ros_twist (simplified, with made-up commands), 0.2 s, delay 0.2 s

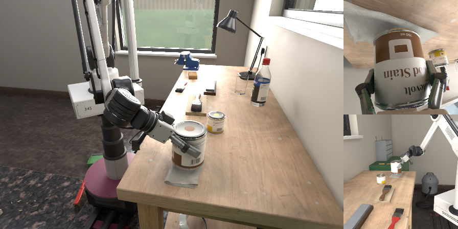R 772 98 88, 15 77 -62, -98 19 0, 106. Base. Camera 1225 -218 479, -78 43 -46, 48 87 0

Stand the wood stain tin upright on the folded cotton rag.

twist: {linear: {x: 0.000, y: -0.003, z: -0.029}, angular: {x: 0.00, y: 0.00, z: 0.00}}
gripper: {position: 0.096}
cmd_vel: {linear: {x: 0.000, y: 0.000}, angular: {z: 0.00}}
